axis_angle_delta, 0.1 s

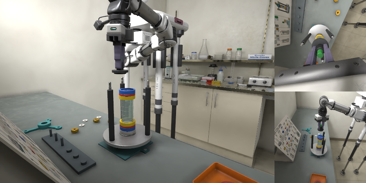R 685 345 280, 0 -1 -100, -89 -45 0, 23. Base. Camera 1073 735 302, -76 -62 -20, -63 78 0

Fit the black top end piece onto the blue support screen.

position: -0.2 2.7 -1.5; rotation: 0.99 -0.06 0.12 0.3; gripper: 1.4
